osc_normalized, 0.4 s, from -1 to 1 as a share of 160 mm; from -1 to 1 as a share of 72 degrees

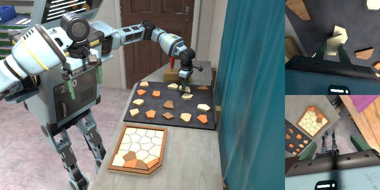R 399 -167 446, 0 0 -100, 0 -100 0, 110. L 371 574 76, 1 1 -100, 13 -99 -1, 40. Base. Camera 998 -584 877, -54 64 -55, 78 63 -3

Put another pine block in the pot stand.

[0.000, 0.000, 0.000, 0.000, 0.000, 0.000, -1.00, 0.188, -0.667, 0.001, -0.008, 0.002, 0.171, 0.37, 0.000, 0.000, 0.000]
